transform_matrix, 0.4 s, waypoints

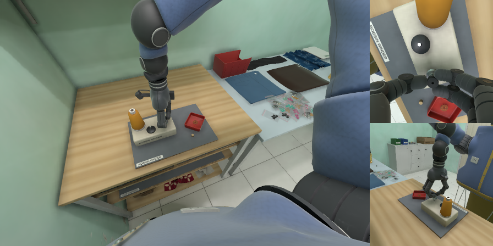R 523 -24 94, 0 0 -100, 97 -23 0, 8, tips 0 -17 159, 15 14 160, -15 12 160. Camera 130 -21 546, 61 -14 -78, -23 -97 0
matrix: 0.232 0.973 0.003 0.523 0.973 -0.232 0.000 -0.024 0.000 0.003 -1.000 0.094; gripper: 0.008; thumb: 0.000 -0.017 0.159; index: 0.015 0.014 0.160; middle: -0.015 0.012 0.160

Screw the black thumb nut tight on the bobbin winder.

matrix: 0.858 0.514 -0.001 0.524 0.514 -0.858 0.000 -0.022 0.000 -0.001 -1.000 0.094; gripper: 0.000; thumb: 0.000 -0.013 0.156; index: 0.015 0.010 0.158; middle: -0.015 0.008 0.158
